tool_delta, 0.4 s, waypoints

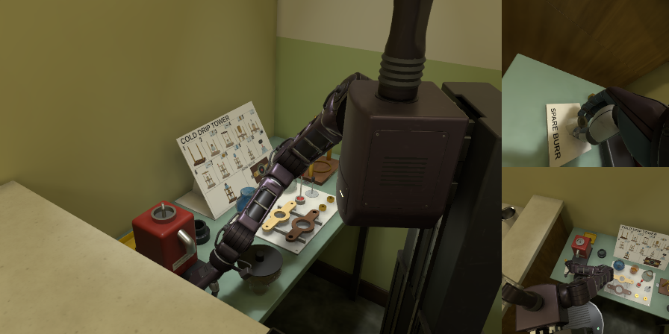R -119 825 738, 0 100 0, -93 0 -36, 16, tips 13 23 105, 20 53 105, 5 51 106, -8 34 56, -18 33 50. Base. Camera 860, 0 50 87, 100 0 0

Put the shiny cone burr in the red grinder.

R500500500500500500484t501515495i499496498m500494497r500500497l501500497 B500500500
